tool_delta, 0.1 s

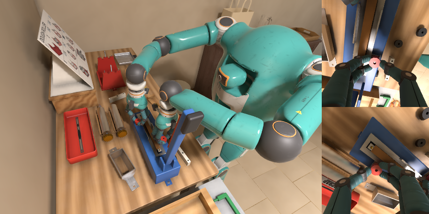R -65 557 520, 0 100 0, 90 0 -43, 15, tips 0 -16 145, 12 16 146, -12 16 146. L 53 558 427, 0 100 0, 82 1 58, 15, tips 0 17 145, 12 -18 146, -12 -14 146. Base. Camera 654, 5 67 74, 100 -7 0

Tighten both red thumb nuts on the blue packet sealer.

R500502501500500551485t500520491i500484494m500486495 L499500500500499553485t500480491i500518493m500516493 B500500500
